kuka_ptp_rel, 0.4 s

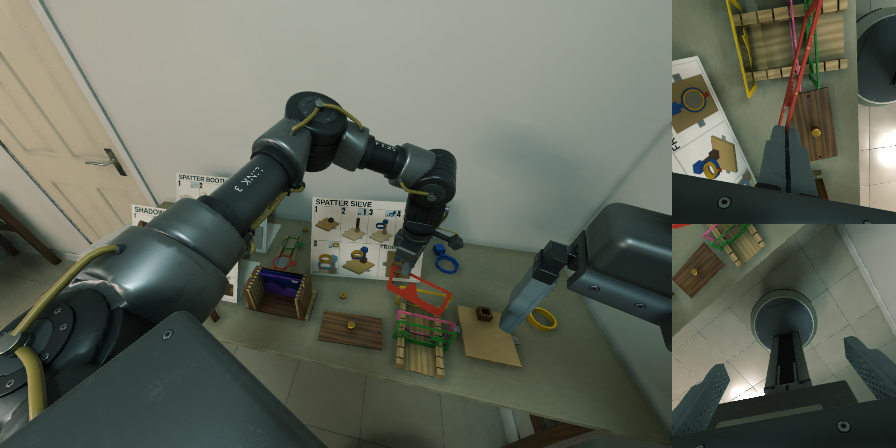R joints 142 16 -86 125 -70 50 -149, 309 -75 567, 0 0 -100, 0 -100 0, 110. L joints 102 14 -115 87 -69 13 72, 568 141 266, 0 0 -100, -100 0 0, 1. Torso joints 873. Base. Head 36 40. Camera 119 48 778, 62 44 -64, 58 -81 0

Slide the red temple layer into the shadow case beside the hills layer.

R: PTP_REL {A1 -0.20, A2 0.21, A3 0.06, A4 0.45, A5 0.15, A6 -0.25, A7 0.30}
L: PTP_REL {A1 5.88, A2 11.28, A3 -7.71, A4 14.34, A5 5.76, A6 -2.18, A7 -39.38}
L: GRIP(0.0)
SET_torso({t1 1.7})
